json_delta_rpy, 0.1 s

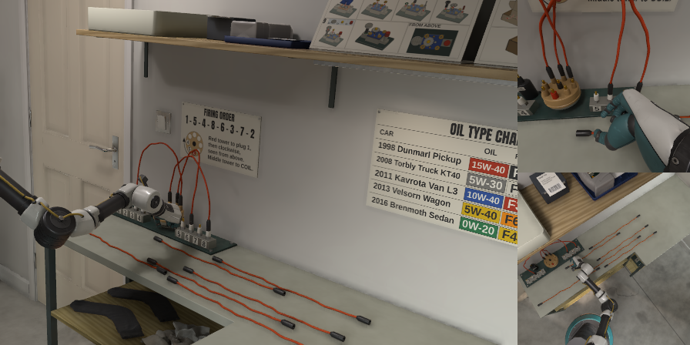R 564 -496 889, 38 47 -80, 82 -57 5, 14, tips 15 26 124, 15 67 125, 7 43 74, -10 40 66, -21 39 59. Base. Camera -1046 -1614 1595, 88 41 -25, 44 -90 6

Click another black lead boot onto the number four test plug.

{"arm": {"position": {"x": 0.5, "y": 0.8, "z": 0.1}}, "base": {"forward": 17.4, "left": 12.0, "turn_left": -2.5}}
